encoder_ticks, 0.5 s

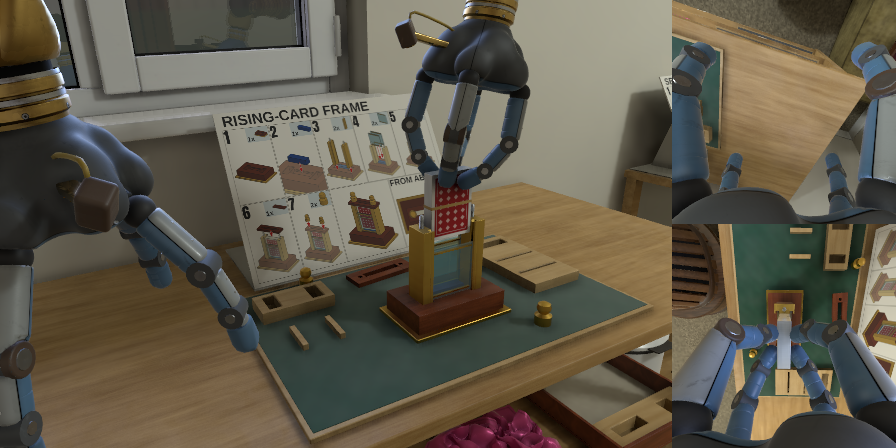R joints 69 60 -100 104 70 -78 87, 611 -281 960, 2 27 -96, 65 -74 -19, 23, tips 0 -22 178, 21 1 178, 2 20 178, -21 -2 178. L joints 62 36 -98 111 40 -97 13, 547 143 906, 1 -10 -100, -83 56 -7, 195, tips 0 110 179, 110 0 179, 0 -110 179, -110 0 179. Torso joints 522. Base. Camera 154 155 1127, 81 -47 -35, -52 -85 -5
2830,2725,911,3228,2842,1157,3034,23,0,-22,178,21,1,178,2,20,178,-21,-2,178,2757,2458,935,3308,2500,940,2193,195,0,110,179,110,0,179,0,-110,179,-110,0,179,522,0,0,2048

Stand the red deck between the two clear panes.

2833,2696,888,3195,2810,1185,3010,8,1,-15,175,13,-6,173,-6,11,174,-11,6,173,2757,2458,935,3308,2500,940,2193,195,0,110,179,110,0,179,0,-110,179,-110,0,179,522,0,0,2048
